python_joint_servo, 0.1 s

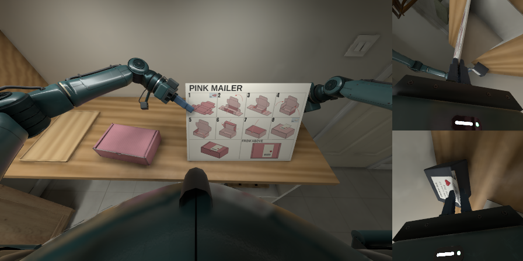R joints 90 55 -115 62 117 -33 -112, 635 -436 91, 55 17 -82, -78 -24 -58, 12. L joints 77 31 -84 73 138 -69 -48, 494 21 192, -29 -81 -51, 88 -1 -48, 3. Torso joints 467. Base. Head 0 50. Camera 106 0 531, 64 0 -77, 0 -100 0
right.servo_j([1.564, 0.965, -2.015, 1.083, 2.033, -0.583, -1.958])
right.gripper.move(0.012)
left.servo_j([1.347, 0.548, -1.469, 1.281, 2.413, -1.206, -0.834])
left.gripper.move(0.003)
torso.move(0.467)
base.move(0.000, 0.000, 0.000)
head.move(-0.001, 0.872)

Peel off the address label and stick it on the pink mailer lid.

right.servo_j([1.571, 0.976, -2.019, 1.098, 2.026, -0.584, -1.951])
right.gripper.move(0.000)
left.servo_j([1.344, 0.548, -1.468, 1.282, 2.413, -1.206, -0.842])
left.gripper.move(0.004)
head.move(0.002, 0.869)
